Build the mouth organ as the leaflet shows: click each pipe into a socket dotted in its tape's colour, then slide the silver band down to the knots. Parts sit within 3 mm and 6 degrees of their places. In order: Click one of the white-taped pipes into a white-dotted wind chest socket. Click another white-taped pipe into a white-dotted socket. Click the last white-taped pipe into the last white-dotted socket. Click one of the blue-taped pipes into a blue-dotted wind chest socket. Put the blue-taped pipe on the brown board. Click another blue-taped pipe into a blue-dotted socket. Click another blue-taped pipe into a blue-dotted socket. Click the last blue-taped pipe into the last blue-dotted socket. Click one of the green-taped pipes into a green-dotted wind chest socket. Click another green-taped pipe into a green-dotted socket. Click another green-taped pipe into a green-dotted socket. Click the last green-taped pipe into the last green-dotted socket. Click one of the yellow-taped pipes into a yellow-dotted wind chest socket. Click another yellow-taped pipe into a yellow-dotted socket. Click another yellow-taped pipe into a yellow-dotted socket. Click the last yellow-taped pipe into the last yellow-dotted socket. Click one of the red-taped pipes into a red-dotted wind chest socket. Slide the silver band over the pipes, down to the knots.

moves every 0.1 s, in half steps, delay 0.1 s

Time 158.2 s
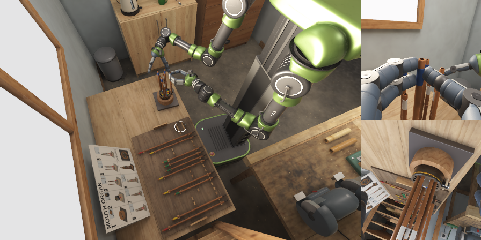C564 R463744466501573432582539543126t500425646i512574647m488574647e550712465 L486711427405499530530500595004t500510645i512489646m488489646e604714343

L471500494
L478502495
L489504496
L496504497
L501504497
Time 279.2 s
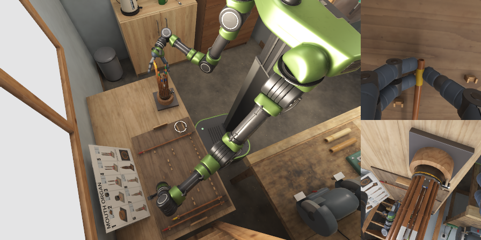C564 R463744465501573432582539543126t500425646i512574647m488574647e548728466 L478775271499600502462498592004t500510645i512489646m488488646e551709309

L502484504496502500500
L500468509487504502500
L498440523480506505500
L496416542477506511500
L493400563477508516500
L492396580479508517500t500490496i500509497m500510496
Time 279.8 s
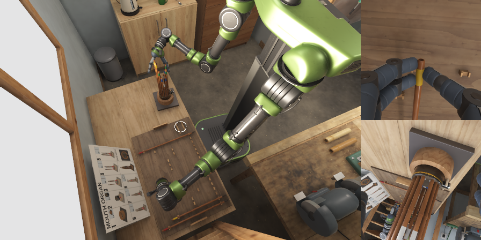C564 R463744465501573432582539543126t500425646i512574647m488574647e548728466 L478768273497600493464505593004t500510645i512489646m488488646e554713315

L492396593483508519500t500488495m500511496
L492400602485508520500t500487494i500511496m500512495
L493404610488508521500
L494408612491508522500
L496412615493508521500m500512495
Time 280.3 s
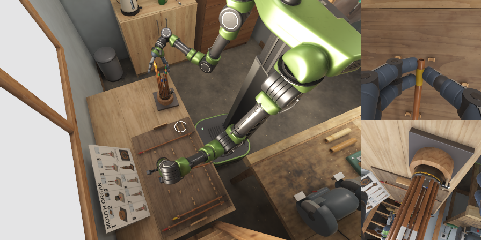C564 R463744465501573432582539543126t500425646i512574647m488574647e548728466 L475747291482597481468513594004t500510645i512489646m488489646e561721327

L497414617493508523500
L499418621495508522500
L499420621496508524500
L501422622498508523500
L502424623499510525500
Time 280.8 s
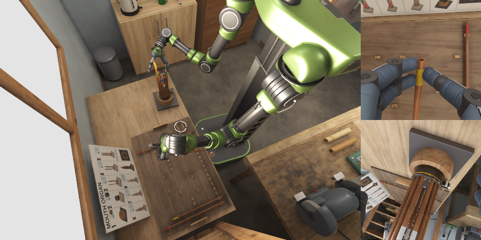C564 R463745466501573432582539543126t500425646i512574647m488574647e548728466 L474728317464591477471513595004t500510645i512489646m488489646e566725338

L505426624501510524500
L505428624501512524500
L508430625501512526500
L508432625501512526500t500489495i500509496m500510496
L510432626504512527500t500488494i500510495m500512495
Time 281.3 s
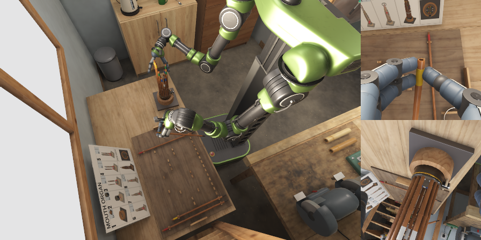C564 R463745466501573432582539543126t500425646i512574647m488574647e548728466 L474713343448583480476508597004t500510645i512489646m488489646e569726346

L512434625504514527500t500492497i500508497m500509497
L513438627505516529500t500491496m500509496
L515440626505516529500t500492497
L516442628506518530500t500491496
L517442627506518530500
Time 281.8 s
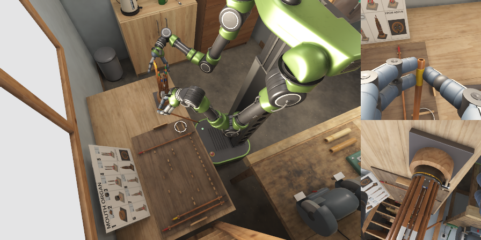C564 R463745466501573432582539543126t500425646i512574647m488574647e548728466 L476700369431572488485502599004t500510645i512489646m488489646e571727352

L518446629507520532500m500508497
L520448628507522532500t500490495i500509496m500510496
L522452627508524534500t500488495i500510496m500511496
L525456624509526536500t500487494i500511495m500512495
L525462621507528537500
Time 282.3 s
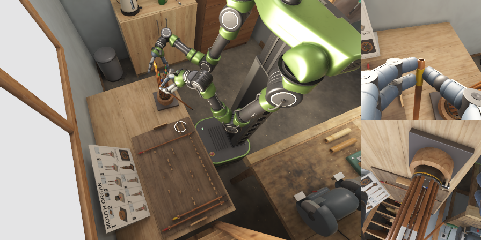C564 R463745466501573432582539543126t500425646i512574647m488574647e548728466 L479689396416555501499496600004t500510645i512489646m488489646e576728358

L527466616508530539500
L528472609508530539500i500511496
L527478600508532539500
L526486590505532538500
L525492579505532538500
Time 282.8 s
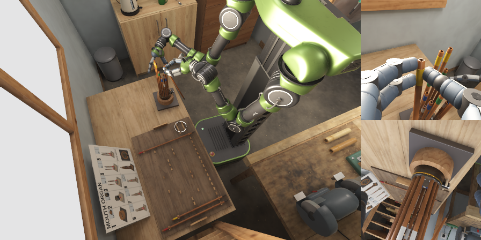C564 R463745466501573432582539543126t500425646i512574647m488574647e548728466 L484683419407531522521494598004t500510645i512489646m488489646e583729358

L524498564504530536500
L522502549504528531500
L518504538503524525500
L513506527502520521500t500492497i500508497m500509497
L510506520502516517500
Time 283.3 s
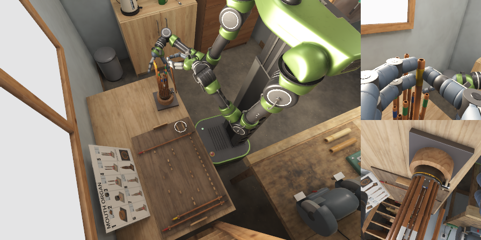C564 R463745466501573432582539543126t500425646i512574647m488574647e548728466 L488682431409510540540499592004t500510645i512489646m488489646e588730354

L509504514502512513500
hold
L505500502500504504500
hold
hold
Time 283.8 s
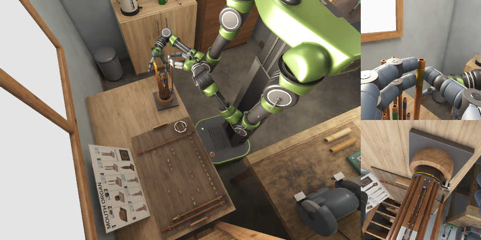C564 R463745466501573432582539543126t500425646i512574647m488574647e548728466 L489683434411503546546501589004t500510645i512489646m488489647e589730353

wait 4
L504498498
hold
hold
L496498491
L486500485
L480500481
L477500480
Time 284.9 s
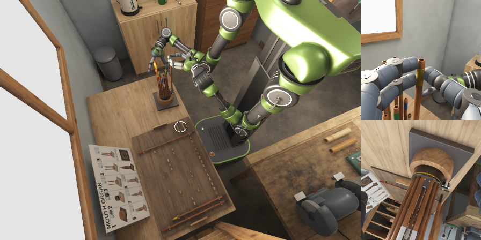C564 R463745466501573432582539543126t500425646i512574647m488574647e548728466 L488683433411503546546501589004t500510645i512489646m488489647e589730353

L481500483
L487500486
L494502492
L500504496
L501504497
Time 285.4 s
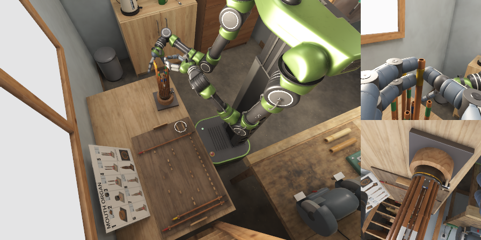C564 R463745466501573432582539543126t500425646i512574647m488574647e548728466 L484684430411503546546501589004t500510645i512489646m488489647e588730354

hold
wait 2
L504500498
L504502498
L504506498
L502508499
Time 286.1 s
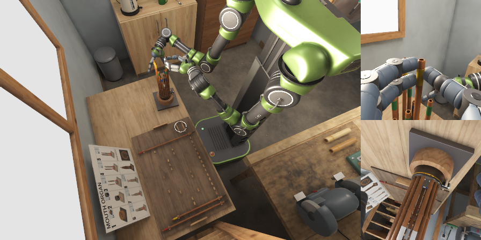C564 R463745466501573432582539543126t500425646i512574647m488574647e548728466 L483685430411503546546501589004t500510645i512489646m488489647e588730353

L502508499
hold
hold
hold
L504498498
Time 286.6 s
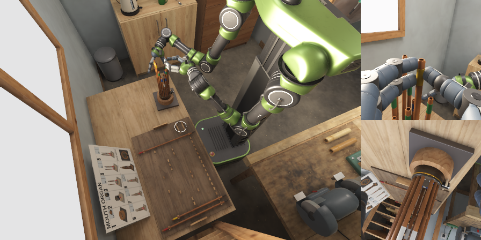C564 R463745466501573432582539543126t500425646i512574647m488574647e548728466 L483686430411503546546501589004t500510645i512489646m488489647e588730353

hold
L504502498
L502510499
L499520498
L497526499499500498500
L497526499
L499518498
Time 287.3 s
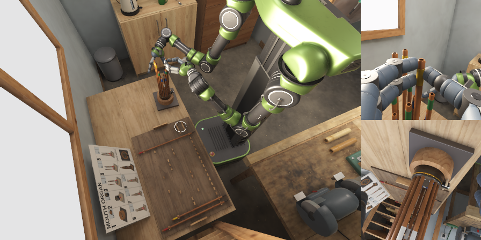C564 R463745466501573432582539543126t500425646i512574647m488574647e548728466 L483689430411504546546501589004t500510645i512489646m488489647e589730353

L501512497
hold
hold
hold
L502498499t500494498i500506498m500507497
L502496499t500498499i500502499m500502499
